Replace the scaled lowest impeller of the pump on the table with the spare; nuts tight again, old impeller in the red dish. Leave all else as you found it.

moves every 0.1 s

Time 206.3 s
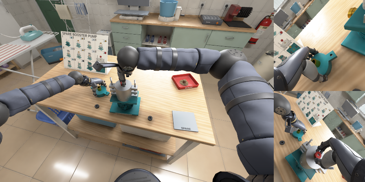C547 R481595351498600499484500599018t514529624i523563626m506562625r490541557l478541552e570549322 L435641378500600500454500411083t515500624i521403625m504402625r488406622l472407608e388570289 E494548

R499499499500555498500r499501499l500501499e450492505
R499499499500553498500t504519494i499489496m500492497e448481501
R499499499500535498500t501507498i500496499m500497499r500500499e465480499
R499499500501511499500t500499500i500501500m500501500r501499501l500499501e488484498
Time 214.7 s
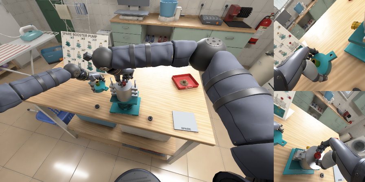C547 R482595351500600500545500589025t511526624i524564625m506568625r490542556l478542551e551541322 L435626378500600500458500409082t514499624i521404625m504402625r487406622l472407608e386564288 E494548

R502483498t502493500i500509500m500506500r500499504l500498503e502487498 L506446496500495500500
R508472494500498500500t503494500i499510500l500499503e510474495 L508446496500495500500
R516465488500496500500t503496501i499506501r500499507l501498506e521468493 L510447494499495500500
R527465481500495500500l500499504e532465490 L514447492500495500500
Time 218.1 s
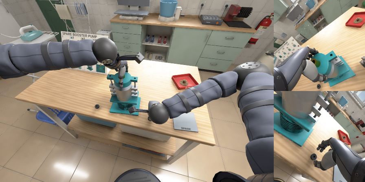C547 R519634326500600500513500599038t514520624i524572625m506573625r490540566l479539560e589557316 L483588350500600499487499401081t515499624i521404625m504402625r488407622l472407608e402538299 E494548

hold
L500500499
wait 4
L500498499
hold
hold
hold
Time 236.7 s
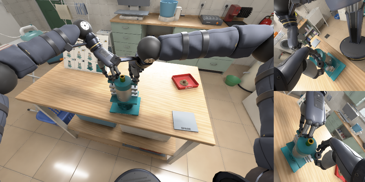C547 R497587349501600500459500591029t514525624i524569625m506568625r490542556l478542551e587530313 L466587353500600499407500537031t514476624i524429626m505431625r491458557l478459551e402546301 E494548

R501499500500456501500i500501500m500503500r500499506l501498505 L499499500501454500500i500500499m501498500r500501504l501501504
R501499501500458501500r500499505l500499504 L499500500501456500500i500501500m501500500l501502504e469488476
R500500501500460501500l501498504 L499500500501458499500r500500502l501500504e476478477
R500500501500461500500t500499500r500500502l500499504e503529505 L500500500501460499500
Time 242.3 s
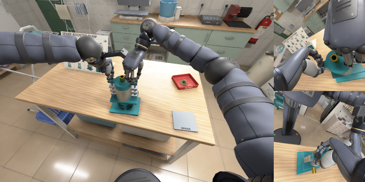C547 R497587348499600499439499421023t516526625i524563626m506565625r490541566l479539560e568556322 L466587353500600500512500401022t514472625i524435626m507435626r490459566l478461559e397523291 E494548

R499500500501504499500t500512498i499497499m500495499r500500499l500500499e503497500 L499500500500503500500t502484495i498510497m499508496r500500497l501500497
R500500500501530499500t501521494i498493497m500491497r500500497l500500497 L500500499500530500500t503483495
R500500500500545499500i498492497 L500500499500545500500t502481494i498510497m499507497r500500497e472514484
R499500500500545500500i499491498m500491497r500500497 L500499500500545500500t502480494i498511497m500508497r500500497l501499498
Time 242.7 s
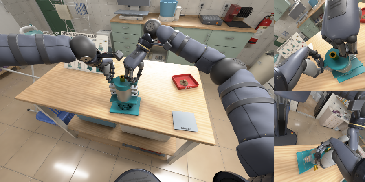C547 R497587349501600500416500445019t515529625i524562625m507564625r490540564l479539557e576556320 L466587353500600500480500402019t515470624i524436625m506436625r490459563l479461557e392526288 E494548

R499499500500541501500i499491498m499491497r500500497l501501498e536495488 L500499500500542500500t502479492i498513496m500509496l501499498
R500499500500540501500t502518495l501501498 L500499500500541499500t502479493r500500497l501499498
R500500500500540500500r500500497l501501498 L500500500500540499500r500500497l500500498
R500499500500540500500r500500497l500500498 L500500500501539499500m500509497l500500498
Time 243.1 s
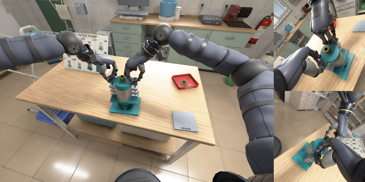C547 R497587349500600500400500503019t515528625i524561626m506563625r490540561l479540555e590554315 L466587353500600499427499432019t515470624i524436626m505436624r490459560l479460554e387534287 E494548

R500500500500541500500t503520494i498491497l500500498 L500499499500541499500r500499497l500500498
R500500500500543500500m500491496r500501497l500500498 L500499499500543500500
R500500500500544500500t503522493i498490497m500490496l500501498 L500500499500545500500
R501500500500546500500t503525492i498489496m500489495 L500500499500547500500t502480493r499499499l500499499
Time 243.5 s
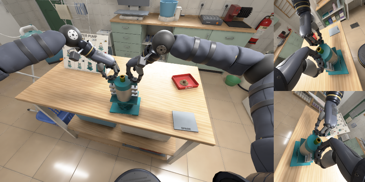C547 R497587349500600500417500555019t515528625i524561626m506563625r490541558l479540553e593548313 L466587353500600499402500480018t514470624i524436626m505436625r490459557l479460552e391545293 E494548

R501500499500548500500r500501499l500501499 L500500499500549500500t502485495i498510497m501507497e535507524
R500500499500552500500l500501499 L500500499501551500500t502486496
R500500500500555500500i497488496m499488495r500501499 L500500499501554500500r500499499l500499499
R500499500500555500500 L499500499500555500500t502485495e555498523
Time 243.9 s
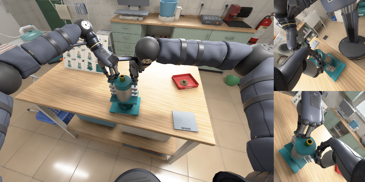C547 R497587349499600500486500599018t515529625i524562626m507563625r490542556l478542551e581543318 L466587353501600500420501561019t514470624i524436626m506436625r490458556l478459551e409547304 E494548

R500499499500553500500t503519494i498490497m499490496e454483510 L499500499500553501500t502486496i499508498m500506498
R500499499500534499500t501508498i500496499m500496499e469480504 L499499499500534502500t501495498i500503499m500502499
R500499499500510499500t500499500i501501500m500501500 L499499499500510501500t500501500i500499500m500499500r500501501l500501501
R500500499500482500500t500498500i500502500m500502500e517495496 L499500499500481501500t500502500i500498500m500498500e482498494
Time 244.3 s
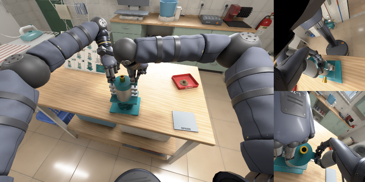C547 R497587349500600500535500594021t515528625i525562626m507564626r490542556l478542551e569537320 L466588353501600499459501591021t514472624i525436626m506435625r490457556l478458551e424546309 E494548

R500500499500458500500t500498500i500503500m500503500 L499500499500458501500t500503500i500496500m500497500
R500499499500447500500t499497500i500504500m500504500 L499499499500447500500t500504500i500496500m500496500
R500499499500445500500t499495500i499508500m500506500r500500503l501498502e545511486 L500499500500444500500t501504500i499494500m500495500r500500503l501501502e443499474
R500500499500447500500t499496500r500499504l500499503 L500499500500447500500i499496500m500497500r500501504l501502505
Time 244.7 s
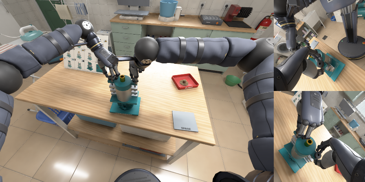C547 R497587349501600500467501594029t515524625i525568626m506569626r490542557l478542551e586540316 L466588353499600500410499543030t514476624i524431626m506431625r490458557l478459552e404546302 E494548

R500500499500450501500t500498500i499504500r500498507l500499504 L500499499501451499500i499498500r500501503l501501505
R500499500500453502500i500500499l500499503 L500499499501453499500r500501506e464490473
R500499501500456502500r500500504l501497504 L500499499500455499500l500500502e473478475
R500499501500457501500t500506500i500495500m500496500r500500504l501499505 L500499499500456498500t501497500i500504500m500503500r500500505l500500503e481471478
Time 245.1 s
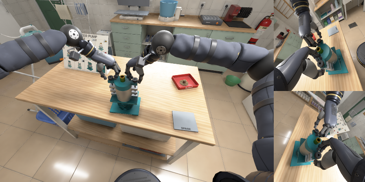C547 R497587349501600500414501550034t515522625i524571625m506571626r490540563l478539556e594545313 L466588353499600499403499475033t515477624i523429626m506429625r490460564l479461557e390541291 E494548

R500499500500459501500t500507499m500494499e493519505 L500499500501459499500t501496500i500506500m500505500e490467482
R500499500500461501500i500495500e485529508 L501499499501462499500i500506500e497481491
R500500500500463501500t500501500i500494500m500495500e479530510 L501500499500463500500t500497500i500506499m500505500e504468491
R499501501500463500500i500494500m500498501 L500500500500463500500t500497500i500500499m500505500
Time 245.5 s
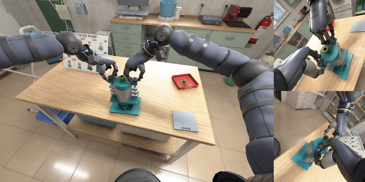C547 R497587349500600500400500494023t515527624i524565625m506566625r490540566l479539560e588556316 L466588353500600499434499425024t515473624i524435626m506434625r490460566l478461559e388528286 E494548

R500501500500463500500i500495500m500501500 L499499500500463500500i500499500m500499500
R500500499500465500500t500503499i499498499m500498499 L500500499500464500500i500503499m500501499e510494506
R500500500500477500500t501512497i499494498m500494498r500500498l500500498 L499499500501476500500t501490497i499508498m499506497r500500497l501500498
R499500501501493500500t501519494i498491497m499490497r500500497 L499500501500493499500t502483495i498512497m499511496
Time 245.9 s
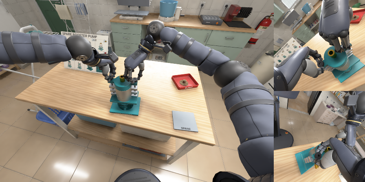C547 R497587349499600499414499449021t516527624i524562625m506564625r490540566l479539560e577558320 L466588353500600500475500403021t515471624i524435625m506435625r490460566l479461559e392522287 E494548

R499499501501513500500t501523492i498489496m499490496l501500497 L500500500500513500500t502480493i498512497m500511496r500500497l501500497
R499500500500530500500t500522493r500500497 L499499499500529500500t502479493i498512497m500509497r500500497
R499500501500537500500t500522493i498489496m500490496r500500497l501500498 L499499499500537500500t501483495i499510497m500507498r500500497l501500498
R499499501500538500500l500500498e527491489 L500500500500538500500t500486496i498510497m500506498r500500497l500500498e491519500
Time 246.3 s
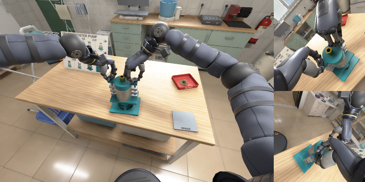C547 R497588348500600500402500481018t516529624i523561625m506563625r491540562l479540556e585558317 L466588353500600500444500417019t516469624i524435626m506436625r490460562l479461556e388527286 E494548

R500499501501538500500r500500497l500500498 L500500500500537499500t500485495i498511497m500508497r500500497l500500498
R500499501501539500500 L500500500500538499500t501482494i498512496m500509496l500500498
R500500501500541500500r499500497l500500498 L500500500500540500500t501481493i498513496m500510496r500499497l500499498e506525513
R500499501500543500500e508482496 L500500500500543500500l500499498
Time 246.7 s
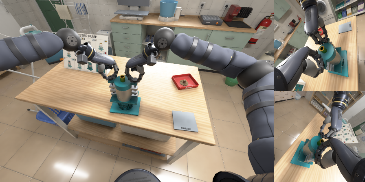C547 R497588348500600500408500538018t515529624i523561625m507563625r490540560l479540554e593553314 L466588353500600500408500461018t515470624i525436625m506436625r490460559l479460553e388537289 E494548

R501499501500545500500m499489496r500501497l500501498 L500500500499545500500l500499498
R501500501500547500500e490481504 L500500500500547500500r499499498
R501500500500549500500 L500500499500549500500t501484495i498511497m500508497l500499499e537510526
R501500500500552500500m500489495r499501499l500501499 L500500499500552500500t501488497i498509498m500506498
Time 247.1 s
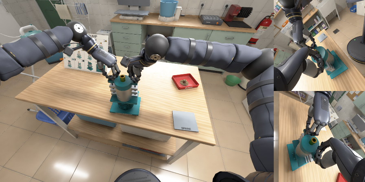C547 R497587349500600500454500589018t515529624i524561625m506564625r491541557l479541552e589545315 L466587353500600500405500530018t515469623i525436625m506436625r490458556l478459551e400544299 E494548

R501500500500554500500 L500500499500555500500r500498499e552501525
R502500500500556499500 L500500499500556501500t501487496i498509497
R501500499500549499500t500514496i499493498m499492497e454483509 L500500499500548501500t501490497i499506498m501504498r500499500
R501499499500527499500t500504499i500498499m499498499e475479502 L499500499500527501500t500498500i500501500m500501500r500501500
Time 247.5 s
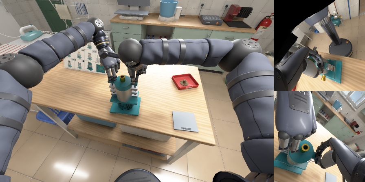C547 R496588349499600500530500595018t515529624i524561625m507564625r490541556l478541552e570540320 L466588353501600499454501589019t515470624i524437625m506436625r490457556l478458551e423545308 E494548

R502499498500501499500t500499500i500501500m500501500 L499499499500501501500t500501500i500499500m500499500
R501500498500474500500t500498500i500503500m500503500e524497494 L499500499500473501500t500502500i500497500m500498500
R501500499499454500500t499497500i499503500m500504500r501500500 L500500499500454501500t501503500i500496500m500496500e452500484
R501500499499445500500t499495500i500506500m500505500r501499501l500499501 L500499499500446500500t501505500i500493500m500494500r500501501l500500501
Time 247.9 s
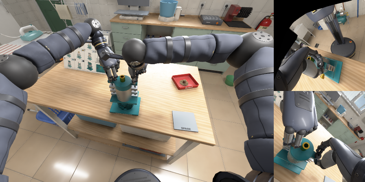C547 R497588349500600500502500600025t516526624i524565625m506566625r490541556l478541552e578537318 L466588353500600500430500572025t514473624i524434626m506434625r490458556l478458551e414545306 E494548

R500499498500444501500i500507500m500504500r500500503 L500499499500445500500i500495500r500500503l500501504e444497472
R500499499501447501500r500499504l501498505 L500499500500447499500i499497500r500501503l500501503
R500499499501451501500t500499500i500502500r500499507l500500504 L500499500501451499500i499500500m501499500r500501507l501502505e460489472
R499499500500454502500l500499503 L500499499501454499500r500501505l500500503
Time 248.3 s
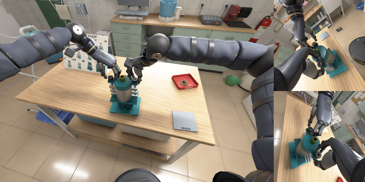C547 R497588349501600500431501573033t515522624i524571625m506570625r490540561l479540555e592543314 L466588353499600500400499503033t515477624i524429626m506429625r490459560l478460555e395542295 E494548

R500499500500455502500l500500502 L500499499500455499500l500500503e476478476
R500499500500457502500t500506500i500495500m500496500r500500503l501499504 L501499499500457499500t500496500i500506500m500505500r500500503l501501503e486467479
R500499501500460501500t500505500e491521506 L501499499501461499500r500500503e495462483
R499499500500463501500t500505500i500495500m500496500e483530509 L500499499501464499500i500506500m500505500e499479491
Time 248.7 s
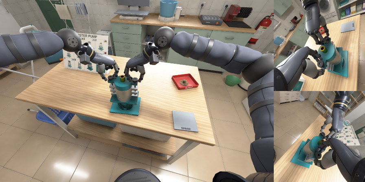C547 R497587349501600500402501517026t515526624i524567625m506568625r491540566l479539559e592550314 L466588353499600500418499443027t515475624i524433626m506432625r490460565l479461559e388530287 E494548

R500500500500464501500t500504500i500495500m500496500 L500499500500464499500t500497500i500506499m500505500e509465491
R500501501500464500500t500499500i500495500m500496500 L499500500500464499500t500497500i500501499m500505500
R500499500501464500500i500495500m500501500 L499499500500464500500m500500499e514477500
R500500499501467500500t500505498i499498499m500498499 L500500499500466500500t501496499i499504499m500503498e509500508
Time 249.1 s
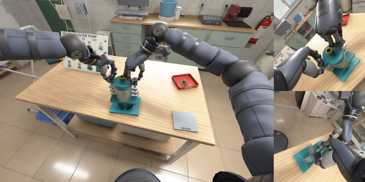C547 R497587349500600500407500464023t515526625i524563626m506565625r491540566l479539560e582557319 L466588353500600500458500409023t515472624i524435625m506435626r490460566l479461559e392518284 E494548

R499500500500480500500t501515497i499495498m500494498r500501498l500500498 L500499500500478500500t502488497i499509498m499507497r500500497l500499498
R499500501500493500500t501521494i498492497m500491497r500500497 Lt502481494i498513497m499512496l501500497
Rt500522493i499490497m499491497l501500497 Lt502480493i498513496m499512495r500500497
Rt500522492m499491496r500500497 Lt502482495i498511497m500509497r500500497l501500497
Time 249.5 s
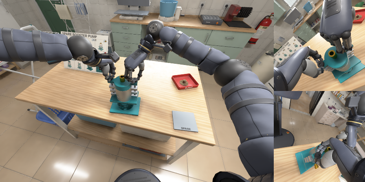C547 R497587349499600500415500447019t517530624i524563625m506564625r491540564l479539558e577557320 L466588353500600500477500403019t515471624i524437625m506437625r490460563l479461557e394518286 E494548

R498499500500503500500t499518494i499491497m499492497r500500497l501501497 L499500499500503500500t502483495i498510497r500500497
R499499500500516500500t500523492i498489496m500489496 L499500499500515500500t502480493i498512496m500510496l500500498
R499500500500530500500t500527490i497487495m500488495r499500497l500500498 L499500499500529500500t502479493r500500497l500500498
R499500500500536500500t501530488i497485495m500486494r499500497l500500498 L499500499500536500500t502478493i498513496m500511496l500500498
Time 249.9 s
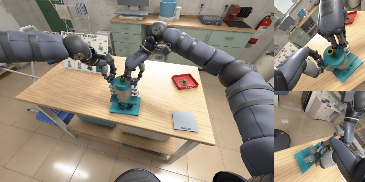C547 R497588349500600500405500468018t516530624i524562625m506564625r491540561l479540555e583557318 L466588353500600500456500410018t515470624i525437625m506437625r490460560l479461554e391522285 E494548

R499499500500537500500t502530488i498486495l500500498 L499500499500537499500t502475491i497515495m500512495r500499497l500499498
R499500501501537500500r500501497l500501498 L499500500500537499500t502473489i497517494m500514494
R499500501501538500500t503527490i498488496m499487495l500501498 L499500500500538500500t502472488m500515493l500499499
R500500501500541500500t502523492i498491497m499489496 L500500500500541500500r499499499l500499499
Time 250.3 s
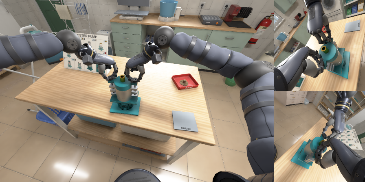C547 R497588349500600500401500516017t515530624i525561625m507564625r490540558l479540553e592554314 L466588353500600500419500441018t515469624i525437625m506437625r490459558l479460552e387534287 E494548

R500500501500544500500t503526490i497490496m499488494r500501499l500501499 L500500500499545500500
R500500501500546500500t503529488i497487495m499486493r500501499l500501499 L499500499499547500500
R500500501500548500500t503530488m499485493r500502499 L500500499500548500500t504472489r500499499l500499499e530515525
R501500501500550500500 L500500499500550500500
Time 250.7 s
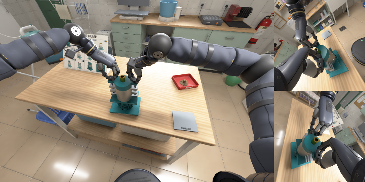C547 R497588348500600500432500573018t515530624i524562625m506564624r490541556l478542551e591549315 L466588353500600500400500504017t514469623i526438625m506436625r490458557l478459552e396544297 E494548

R501500501500553500500i498486495 L500500499500552500500t505474490r500499499e546505527
R501500501500555500500 L499500499500554500500t504480493i496513496m500512495r500499499
R501500500500556500500e452488513 L499500499500556501500e557498522
R501500499500547499500t502519494i498492498m500491497e458479508 L499500499500547501500t502488497i498507498m500507498
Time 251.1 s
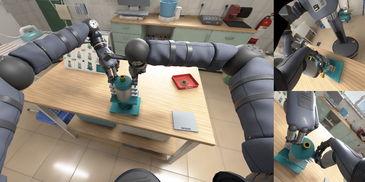C547 R496588349499600500516501599017t515530624i524561625m506564624r490543556l478542551e574544320 L466588353501600500441501581018t514470624i524438626m506436625r490457556l478458551e418545307 E494548

R501499499500525499500t500503499i499499499m500498499e479477501 L499500499500525501500t500497500i501502500m500501500
R501499499500498499500t500499500i500501500m500501500 L499500499500498501500t499500500i501499500m500499500r500501500
R501500499500471500500t500498500i500502500m500502500e526499494 L499500500500471501500t500501500i501497500m500497500
R501500499500452500500t499497500i500503500m500503500 L499500500500452501500t501502499i500496499m500496499
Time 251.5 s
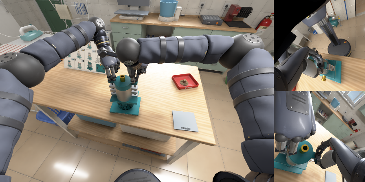C547 R497587349500600500519500598022t517527624i524564625m506565625r490543556l478542551e573538320 L466588353500600500444500583022t513472624i526436626m506434626r490458556l478458551e419545308 E494548

R501500499500445500500t498495500i500506500m500506500r500499501l500499501e548509486 L500500499500445500500t501505499i500493499m500495499r500500502l500501501e443499478
R500500499500445500500t498495500i500507500m500504500r500497503 L501499499500445500500t501505500i499493500m500494500r500501504
R500499498500448501500t499497500i500505500r500498506l501498505 L501499499500448499500i499496500m500497500r500501507l500501504e454493473
R500499499500451501500t500499500i500502500l501499504 L501499499500451498500t501502501i498499500r500501506l501503505
